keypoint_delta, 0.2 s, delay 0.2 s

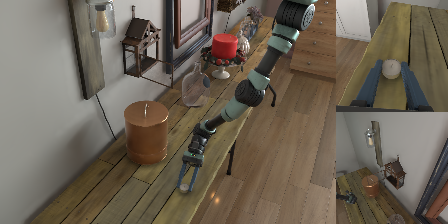R 83 979 907, -31 50 -81, -93 0 36, 37. Camera 1004, 1 57 82, 100 -2 0

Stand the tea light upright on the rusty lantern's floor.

R517449547467500507481500516
